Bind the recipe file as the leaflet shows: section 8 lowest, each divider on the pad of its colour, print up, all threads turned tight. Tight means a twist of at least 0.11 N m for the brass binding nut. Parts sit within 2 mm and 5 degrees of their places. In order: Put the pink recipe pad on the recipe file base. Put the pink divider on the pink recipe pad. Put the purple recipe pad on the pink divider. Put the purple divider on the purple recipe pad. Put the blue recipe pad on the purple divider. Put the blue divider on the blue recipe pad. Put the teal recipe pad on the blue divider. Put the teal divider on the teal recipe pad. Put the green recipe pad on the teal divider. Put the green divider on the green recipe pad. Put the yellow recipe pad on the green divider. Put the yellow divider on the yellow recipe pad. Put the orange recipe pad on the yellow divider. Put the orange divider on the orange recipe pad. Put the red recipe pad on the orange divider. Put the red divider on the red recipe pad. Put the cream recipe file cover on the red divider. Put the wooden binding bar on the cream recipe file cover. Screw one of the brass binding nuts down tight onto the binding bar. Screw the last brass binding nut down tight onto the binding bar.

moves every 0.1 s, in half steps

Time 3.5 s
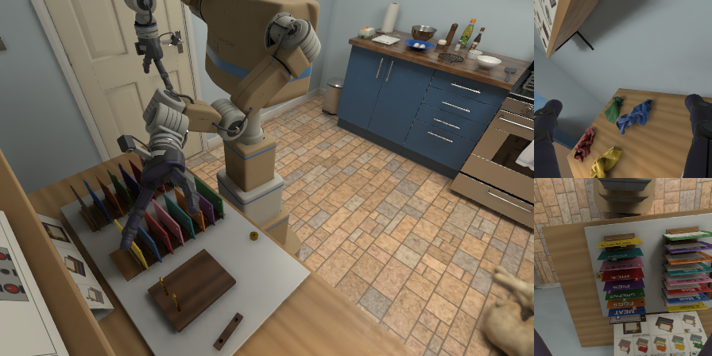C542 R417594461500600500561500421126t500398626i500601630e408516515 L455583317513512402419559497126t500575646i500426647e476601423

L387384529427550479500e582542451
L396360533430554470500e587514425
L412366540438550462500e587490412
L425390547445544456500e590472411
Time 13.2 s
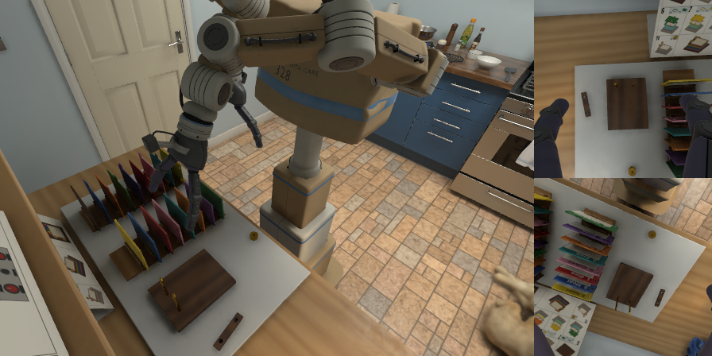C542 R474597398491600499593508464126t500406632i500591635e465518450 L455602342466588466429500570122t500570647i500432648e532530372

R452516496501422520500t500501501i500496503 L500528506t500503499i500495498
R448516494502416520500t500501502i500501500e498488510 Lt500498500i500502500
R448516494504416521500 Lt500501499i500497498
R448516494504416521500t500501501 Lt500501499
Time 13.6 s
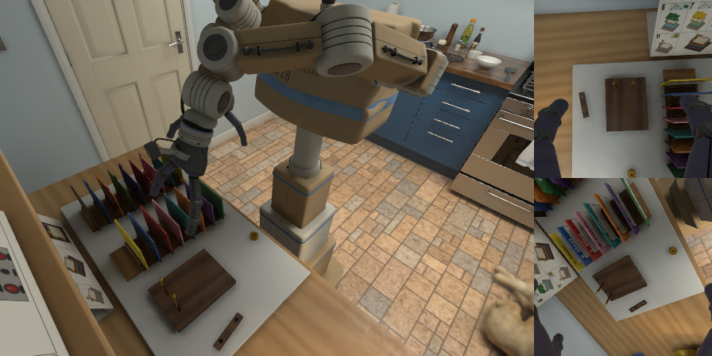C542 R463601396479597492594522524126t500408635i500591636e464516452 L454605342466588466429500570122t500570647i500431648e531532372

R447518493505416524500
R447518493507418525500
R446518495509416525500 Li500499500
R446516495509416525500e475506509
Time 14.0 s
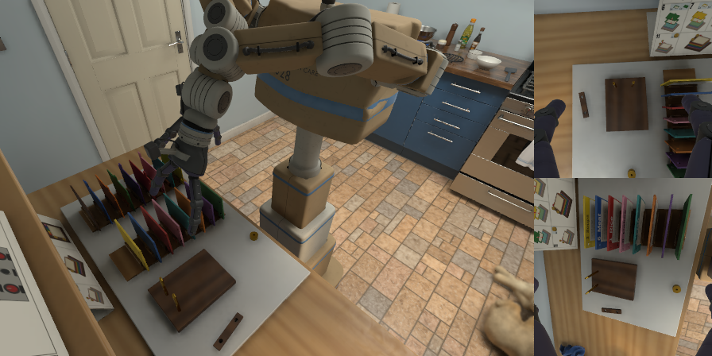C542 R451606394470594482558533575126t500408635i500591636e461515454 L454605342466588466429500570126t500571646i500429647e532532372

R446516495512418529500e471512508 L503498503
R448518494513420531500e477514504
R448518494516420535500e473518502
R448518494517422537500e466526504
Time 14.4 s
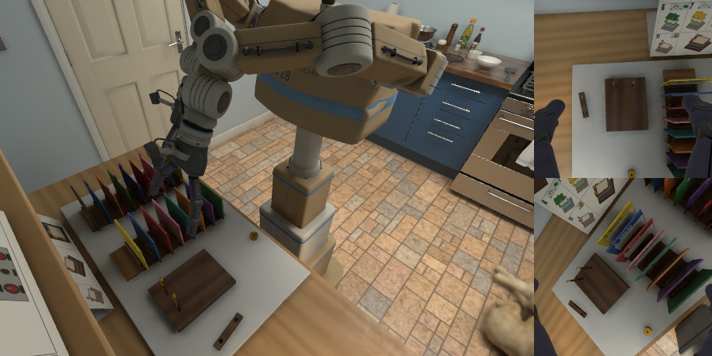C542 R439610391462588472499530596126t500408635i500592636e456517456 L454605342466588466429500570126t500572646i500429647e531532372

R447518493516422539500e457532506
R448518494516424539500e446540510
R452514496516432535500e442546515
R460514499515442532500e447544519
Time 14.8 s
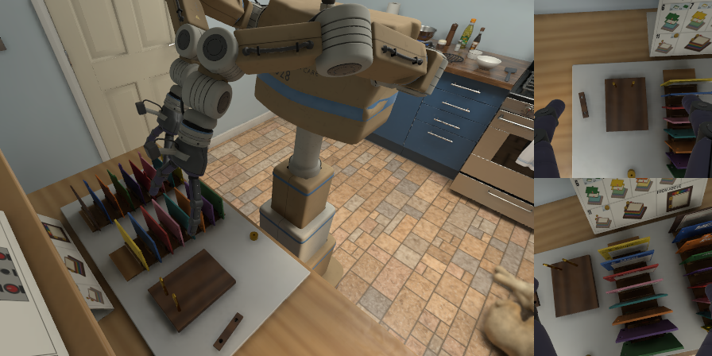C542 R428614389458582461445510583126t500408635i500592636e445524458 L454605342466588466429500570126t500572646i500429647e531532372

R470510499510456523500e464532515
R481506499506468517500
R492502499503482510500
hold
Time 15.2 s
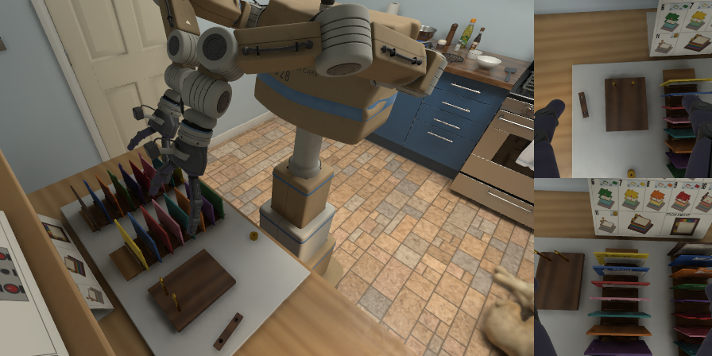C542 R424615389457579456428500570126t500408635i500592636e440528461 L454605343466588466429500570126t500572646i500429647e532532372

R501498503
R503498503500500500500
hold
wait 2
R506494502 L506498500
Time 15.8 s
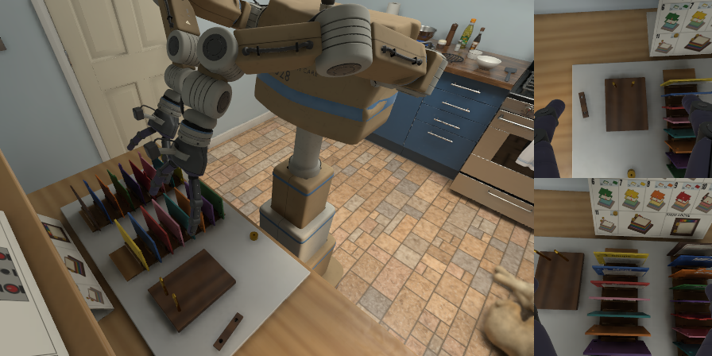C542 R424615389457579456428500570126t500408635i500592636e440528461 L454605343466588466429500570126t500572646i500429647e532532372

L509498499
hold
L506498500
hold
hold
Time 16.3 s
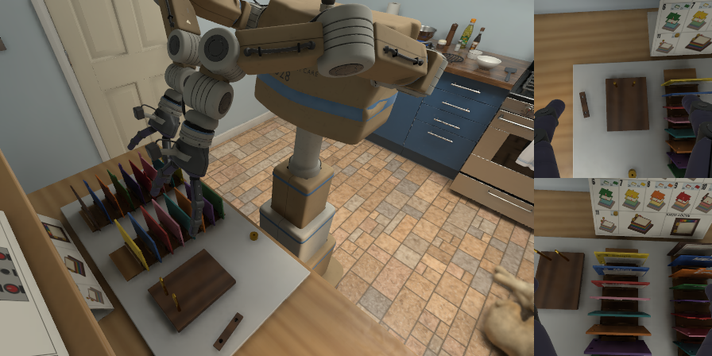C542 R424615389457579456428500570126t500408635i500592636e440528462 L455605342466588466429500570126t500572646i500429647e532532371

R504500502 L504500502
R504508502e492524499 L504510502e494518504
R504522502e488544502 L504524502e494532504
R501534503e488558502 L503536503e494546504
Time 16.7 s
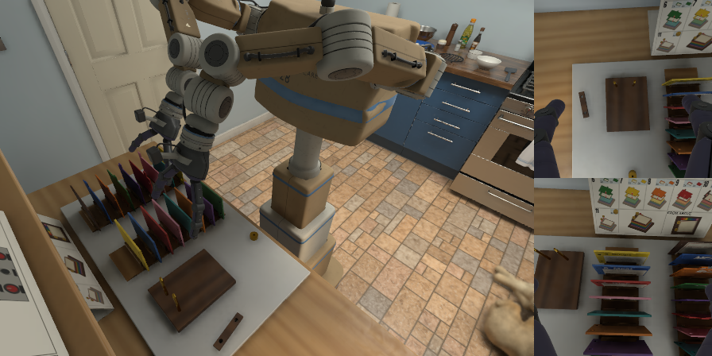C542 R424618389457579456428500570126t500408635i500592636e439532462 L455608342466588466429500570126t500572646i500429647e532534371

R501544503e489564500 L503544503e495552502
R502554501e488570497 L506552502e494556500
R502548501e493562497 L506548500e496552500
R504544502e494558498 L504544502e495552502
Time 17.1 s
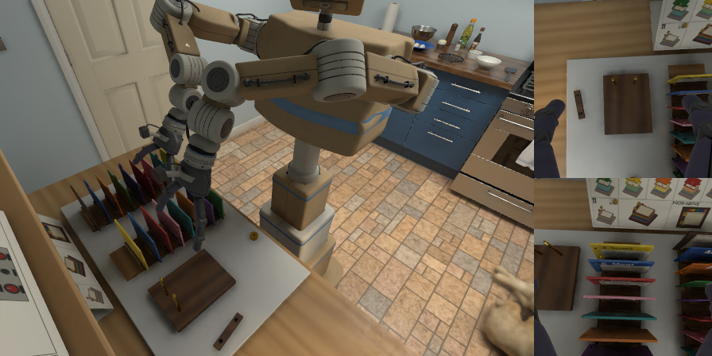C542 R424629389457579456429500570126t500408635i500592636e436545462 L455619342466588466429500570126t500572646i500429647e532545370

R503540503e494556500 L504540502e494550504
R504540502e494554500 L504540502e494550504
R504540502e496554498 L504538502e495550502
R504540502e496556498 L504542502e495550502
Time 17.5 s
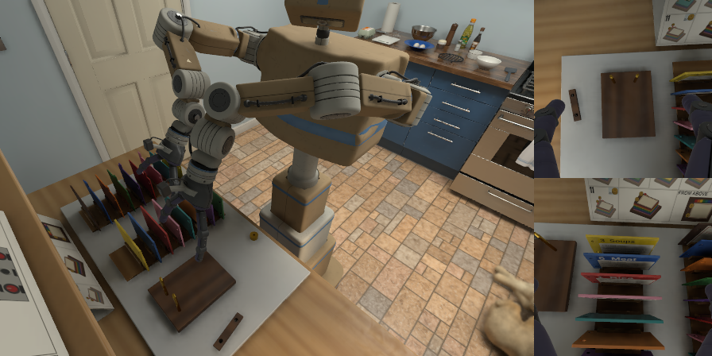C542 R424638389457579456428500570126t500408635i500592636e435556462 L455628342466588466429500570126t500572646i500429647e532554370

R503542503e494558500 L506544502e495552502
R501542503e494556500 L503540503e495550502
R502538501e496552498 L504536502e495548502
R502538501e496554498 L504538502e495548502
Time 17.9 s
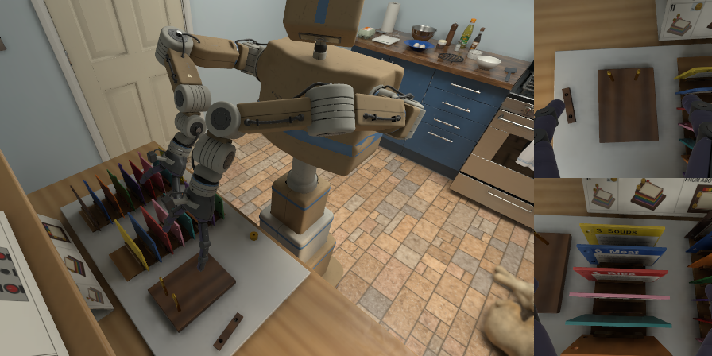C542 R424647389457579456428500570126t500408635i500592636e434567463 L454637342466588466429500570126t500572646i500429647e532563370

R504536502e494556500 L506538502e495548502
R504524502e495548502 L504526502e496540505
R503512503e496534500 L504512502e496526505
Re496520498
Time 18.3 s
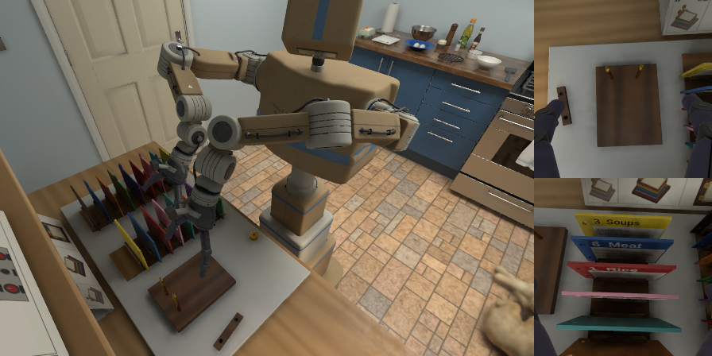C542 R424654389457579456428500570126t500408635i500592636e433576463 L455644342466588466429500570126t500572646i500429647e532571370

R502498501
hold
hold
hold
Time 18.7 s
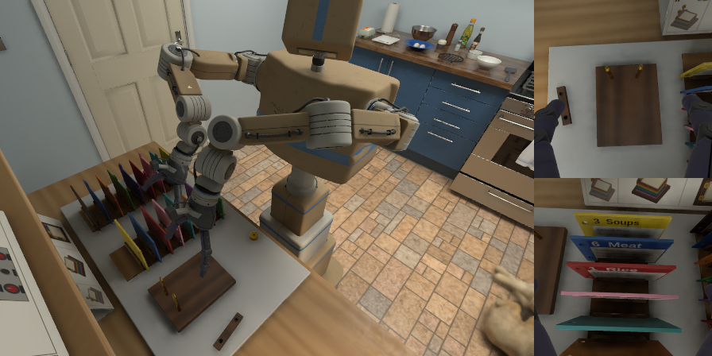C542 R424654389457579456428500570126t500408635i500592636e433577463 L455643342466588466429500570126t500572646i500429647e532570370

R504510502
R504526502
R504538502
R506542502
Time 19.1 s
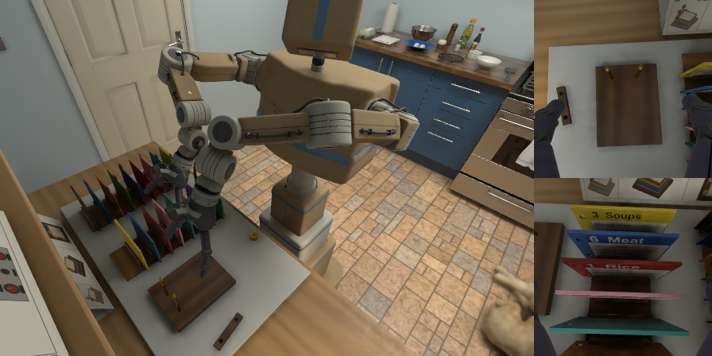C542 R424659389457579456428500570126t500408635i500592636e432580462 L455643342466588466429500570126t500572646i500429647e532570370

R506538502
R506528502
R504516502
hold
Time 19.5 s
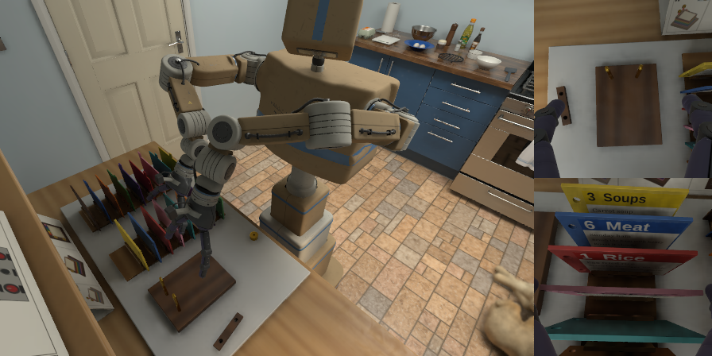C542 R425666389457579456429500570126t500408635i500592636e432584461 L455644342466588466429500570126t500572646i500429647e532570370

hold
hold
R502496501t500512508i500488508
Rt500503502i500494503
R502496501t500504503i500494504
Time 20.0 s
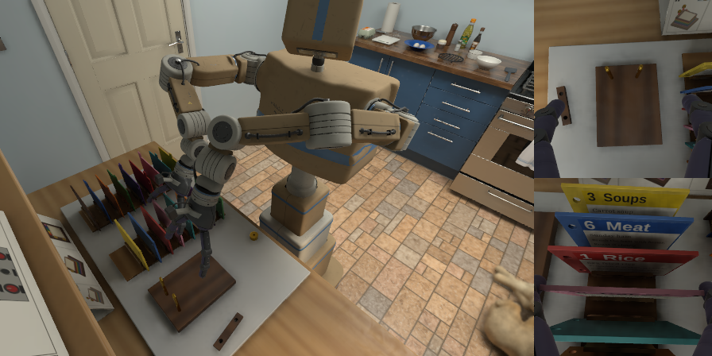C542 R425666389457579456428500570126t500414639i500586639e432585461 L455643342466588466429500570126t500572646i500429647e532570370

R502496501i500497502
Rt500506503i500493504
Rt500508504i500488505
hold
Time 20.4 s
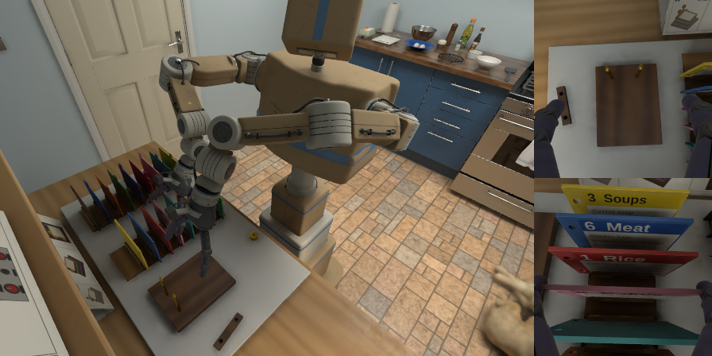C542 R425665388457579456428500570126t500415639i500584641e432584461 L455644342466588466429500570126t500572646i500429647e532570370

Rt500507504i500489505
hold
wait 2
R502482501
R502468501
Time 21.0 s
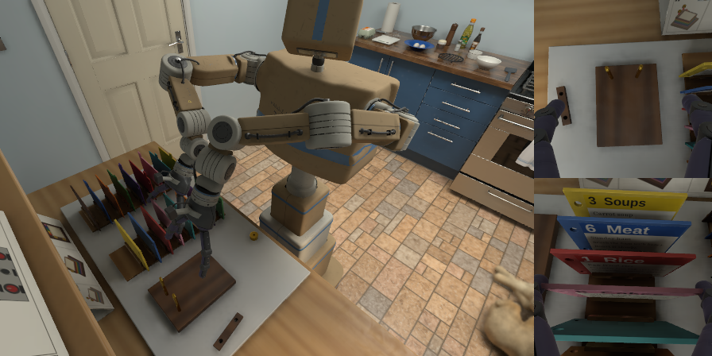C542 R425663388457579456428500570126t500415640i500584640e432584461 L455644342466588466429500570126t500572646i500429647e532570370

R504458502
R503452503
R503438503 L504488506502498505500
R502422501 L503478514504496510500
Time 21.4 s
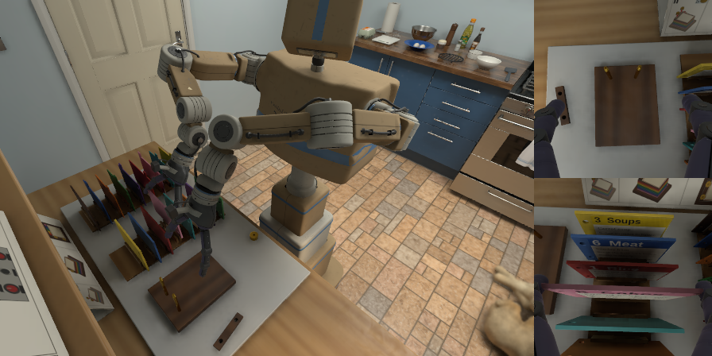C542 R425653389457579456428500570126t500415640i500584640e433578463 L454642343464587466428498570126t500572646i500429647e533570370

R504406502 L501470524508496518500
R504396502501504498500e519438512 L500466532510494528500
R504402506499518491500e530434506 L501466539514492534500
R504416512497534481500e538436502 L499466545517492537500
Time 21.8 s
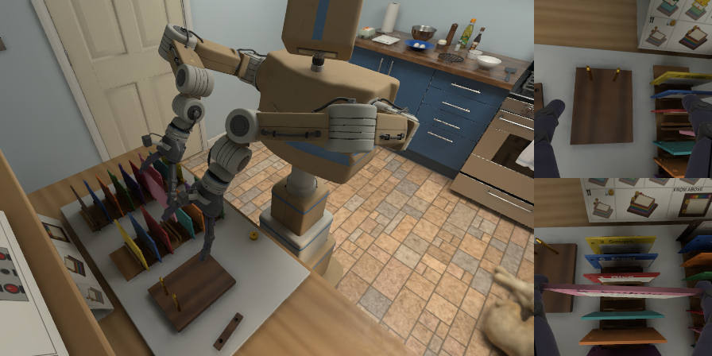C542 R425633389457580459435504576126t500415640i500584640e436565466 L453636350449581471428477565126t500572646i500429647e541567362

R502442516496542477500e538448498 L499468545516492539500
R501458518495546476500e537458494 L498466547518492540500
R501468518495548474500e535468493 L496466546518492540500
R501470518495548474500e533474492 L496470548516492539500
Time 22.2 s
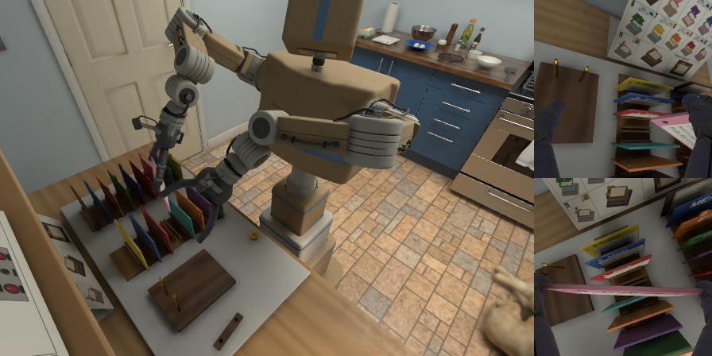C542 R425624393461587470466517593126t500415640i500584640e444554466 L452629360429566476435449556126t500572646i500429647e549568354

R500468517495548474500e529480492 L495470550516492539500
R501468520495548474500e525484493 L493470553516492539500
R501470520495548474500e520488493 L490474563516492539500
R501470520495546476500e520490493 L486480572515494538500
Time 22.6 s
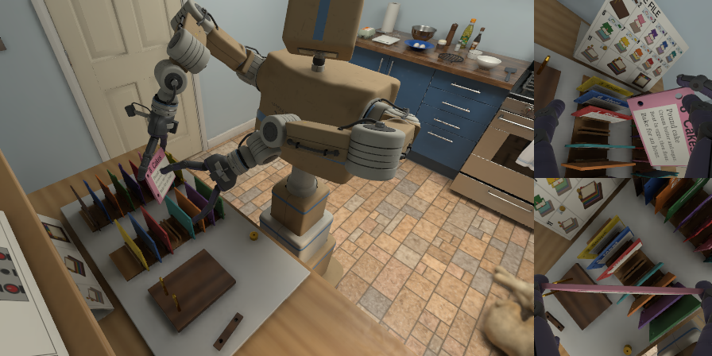C542 R425618397469593479504523597126t500415640i500584640e449550466 L449623372414546478449426545126t500572646i500429647e550572352

R499474519495542476500e517492494 L479488582514494536500
R500476517496536479500e516494493 L476496592511494531500
R499480513497528486500e512496492 L473500593509494525500
R500486511499518491500e509498493 L472504590508494523500
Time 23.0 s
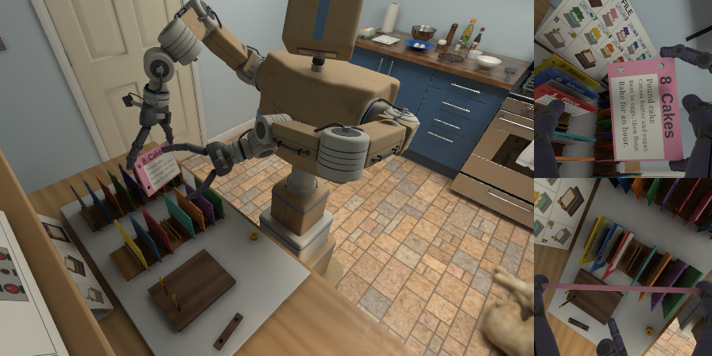C542 R425614399477596483531524592126t500415640i500584640e452548466 L443622390407528477465414536126t500572646i500429647e539579359

R503494508500508496500e505502493 L471500570506496517500
L471496551504498512500
L471490525501500507500
L471492508501500503500
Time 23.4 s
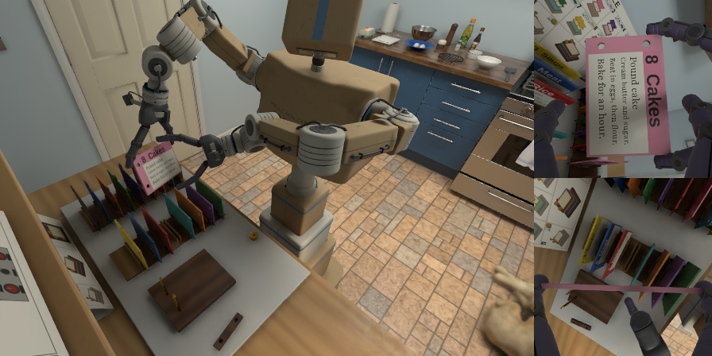C542 R425614400478596484533523592126t500415640i500584640e452547466 L436621398405522476471410533126t500572646i500429647e530583367

L475496498
L480500496
L482500497
L486498497
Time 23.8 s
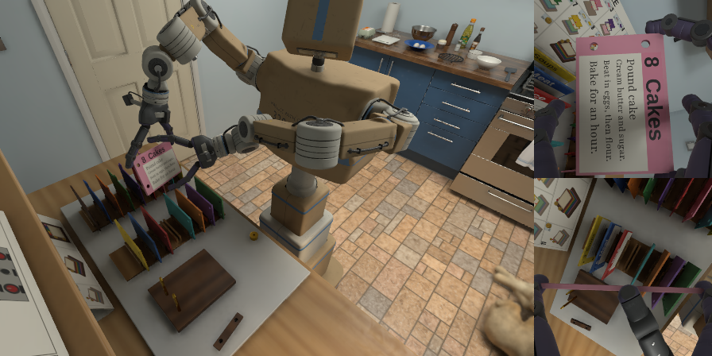C542 R425614400478596484533523592126t500415640i500584640e452547466 L431622397405522476471410533126t500572646i500429647e529581370

L494498498
hold
hold
L502498501501502503500t500494500i500506500
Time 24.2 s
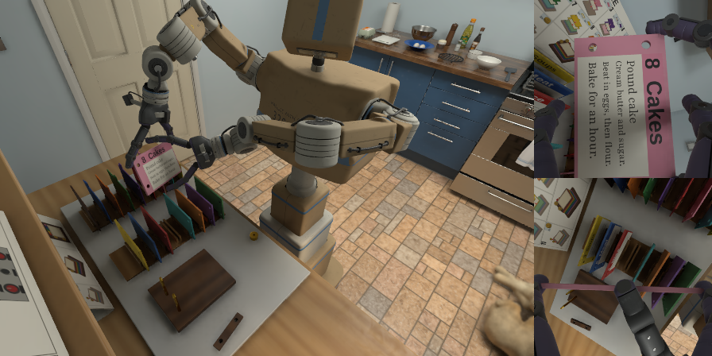C542 R425614400478596484533523592126t500415640i500584640e452547466 L430622397405522476471410533126t500571646i500429647e528581370

L500500500503502503500t500488500i500512500
Lt500488500i500511500
Lt500497500i500501500
L504498502t500499501i500505501
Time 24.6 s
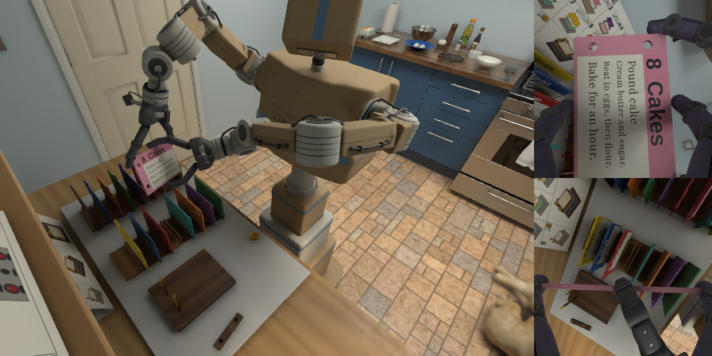C542 R425614400478596484533523592126t500415640i500584640e452547466 L429622397405521477472410532105t500560646i500439647e529580370

Lt500502500i500503500
Lt500499499i500503499
Lt500498499i500498499
Lt500497500i500503500
Lt500494501i500510501
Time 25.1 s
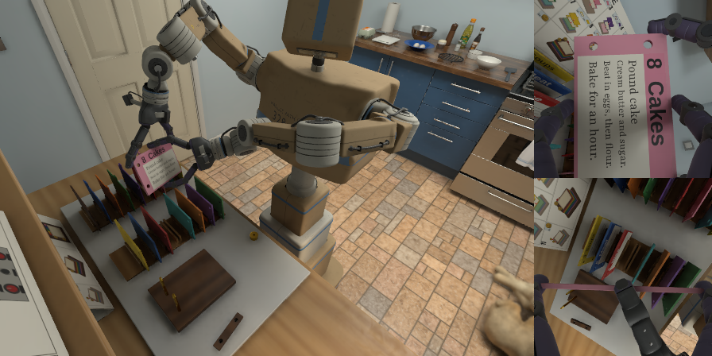C542 R425614400478596484533523592126t500415640i500584640e452547466 L430623397405521477472410532099t500558646i500443647e529580370

hold
Lt500494501i500509501
hold
Li500509501
Rt500506503i500493504
R502496501t500502501i500498501
Rt500499499i500501499
R503496503t500496498i500502498
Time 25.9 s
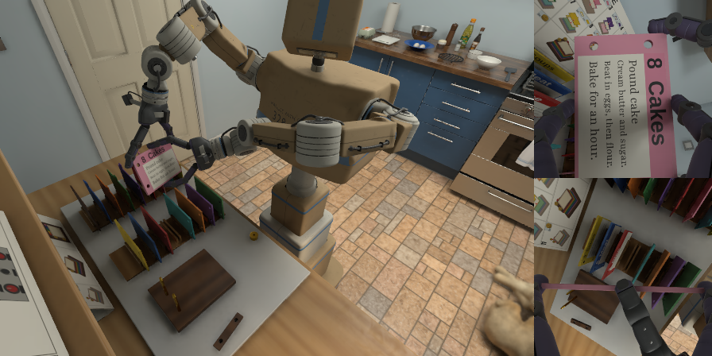C542 R425614400478596484533523592126t500415640i500586640e452547466 L430622397405521477472410532098t500558647i500443647e529580370

R503494503t500495496i500504497
Rt500493495i500506496
R501492503t500496497i500504497
R499478508
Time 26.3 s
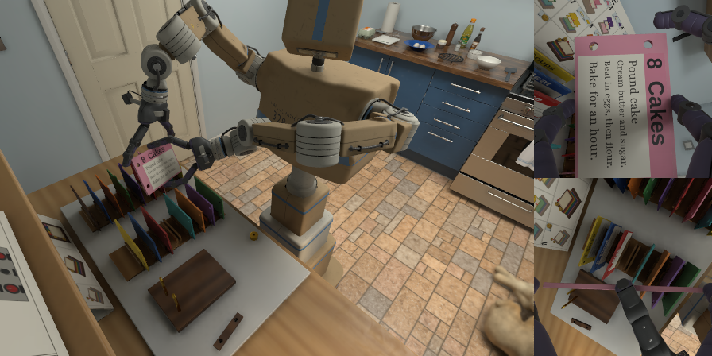C542 R424613400478596484533523592126t500408635i500590636e453547466 L430623397405521477472410533098t500558647i500443647e529580370

R495464517i500501499 L505498498501502498500
R495466528 L511504483497502492500
R491482537501496503500 L520514461493502486500
R487510547503482510500 L531528435488506476500
